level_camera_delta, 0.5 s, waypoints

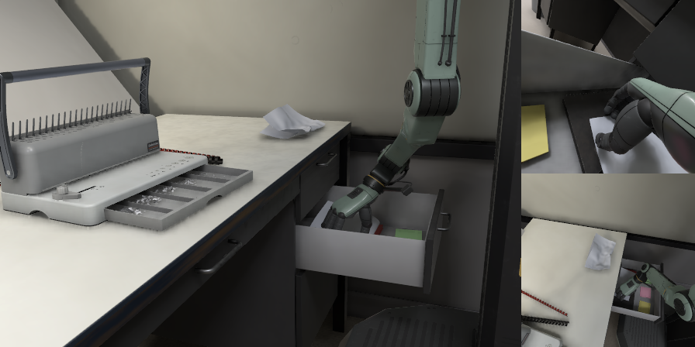R 224 585 1317, -7 100 -2, -95 -7 -30, 45, tips 20 25 148, 27 89 150, 5 88 150, -16 89 145. Camera 619, -1 27 96, 100 3 0

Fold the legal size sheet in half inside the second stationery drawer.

R502475499499500502503t500497501i500500500m500499500r500499500
